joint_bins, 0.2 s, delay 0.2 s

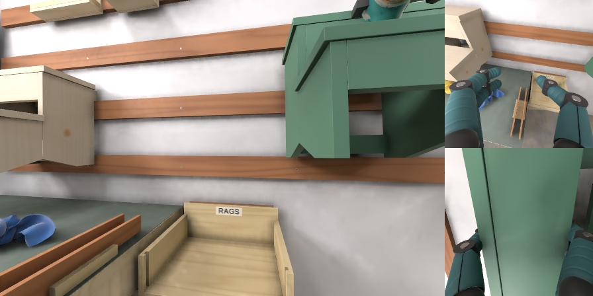R joints 108 55 -65 95 -162 66 76, 709 -126 1334, 100 0 3, 3 -2 -100, 93, tips 0 -52 150, 12 54 144, -12 64 147. L joints 96 135 -25 138 -84 79 -28, 333 390 1328, 85 30 -42, 33 -94 -1, 59, tips 0 38 145, 12 -37 147, -12 -37 146. Torso joints 461. Base. Head 20 0. Camera 194 30 1080, 94 34 0, 34 -94 0

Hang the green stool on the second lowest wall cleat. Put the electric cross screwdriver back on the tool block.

128 126 128 124 128 126 127 159 128 128 128 128 128 128 128 128 128 128 128 128 128 128 128 128 119 128 128 128 128 128 128 128 128 128 128 128 128 128 128 128
